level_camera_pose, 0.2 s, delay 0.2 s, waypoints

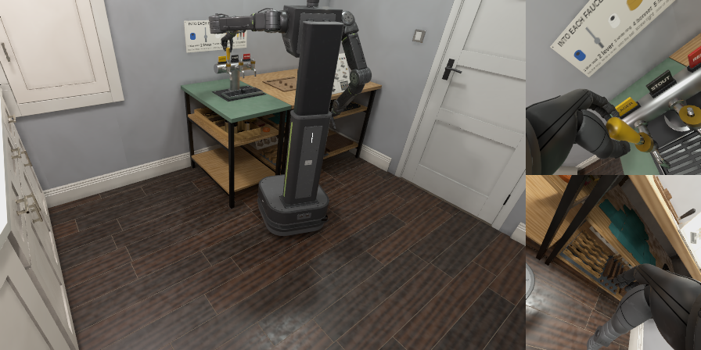R 522 855 1996, 20 98 -2, -40 10 91, 81, tips 13 -10 103, 18 89 104, 3 90 105, -11 90 102, -24 88 86. L -217 430 2217, 0 100 0, 68 0 -73, 37, tips 13 -14 105, 20 -64 106, 5 -64 105, -8 -33 55, -18 -32 50. Base. Camera 1515, 3 55 84, 100 -5 0
R630714749520598498460510591081t500500500i500500500m500500500r500500500l500500500 L446608804500600500568500427037t500500500i500500500m500500500r500500500l500500500 B500500500

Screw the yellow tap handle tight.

R630714749519598499461509592081 L446608804500600500568500427026t500494500i500507500m500505500r500500498
